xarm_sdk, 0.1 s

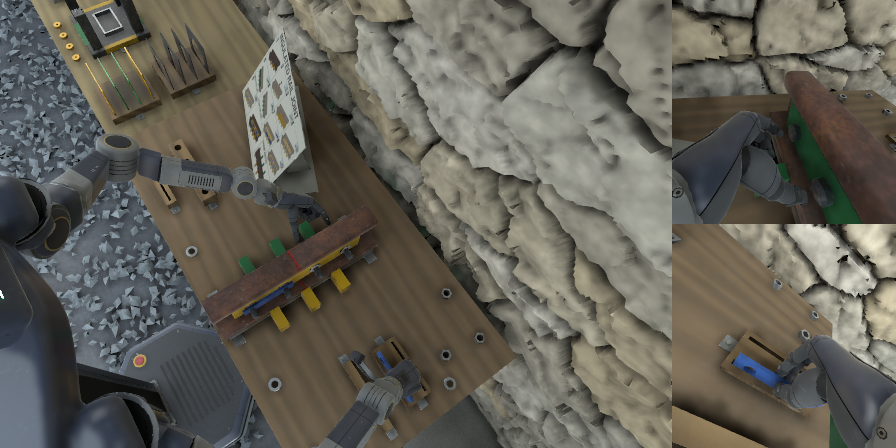R 582 -375 40, 0 1 -100, 100 -1 0, 0, tips 15 39 124, 23 54 126, 5 54 125, -10 40 58, -21 39 53. L 608 72 91, 0 -71 -71, -100 0 0, 58, tips 15 3 125, 15 -96 126, 6 -43 74, -10 -40 66, -21 -39 59. Base. Camera 321 -341 1286, 27 30 -91, 83 -55 7
right.set_servo_cartesian([582.1, -375.3, 39.6, -179.9, -0.3, 89.7])
right.set_gripper_position(4)
right.move_thumb(14.8, 38.6, 124.5)
right.move_index(22.6, 53.8, 126.1)
right.move_middle(5.0, 54.3, 124.8)
right.move_ring(-9.7, 40.2, 58.3)
right.move_little(-21.2, 39.5, 53.2)
left.set_servo_cartesian([608.3, 71.8, 91.1, 179.8, -45.0, -89.8])
left.set_gripper_position(515)
left.move_thumb(15.1, 3.4, 124.8)
left.move_index(15.2, -96.3, 125.6)
left.move_middle(6.2, -43.2, 74.0)
left.move_ring(-9.8, -40.3, 65.9)
left.move_little(-20.9, -39.4, 59.4)
base.move(0.0, 0.0, 0.0)

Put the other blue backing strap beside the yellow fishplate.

right.set_servo_cartesian([581.6, -372.9, 65.6, -179.9, -0.3, 89.2])
right.set_gripper_position(0)
right.move_thumb(18.5, 63.7, 113.5)
right.move_index(20.8, 39.6, 120.5)
right.move_middle(5.0, 43.5, 119.0)
right.move_ring(-9.8, 40.8, 57.4)
right.move_little(-21.2, 40.5, 51.5)
left.set_servo_cartesian([607.8, 72.0, 91.5, 179.8, -45.0, -89.9])
left.move_thumb(15.6, 3.4, 124.8)
left.move_index(15.2, -96.2, 125.6)
left.move_middle(6.2, -43.1, 74.2)
left.move_ring(-9.7, -40.2, 65.3)
left.move_little(-21.4, -39.5, 58.9)
base.move(0.1, 0.1, 0.0)
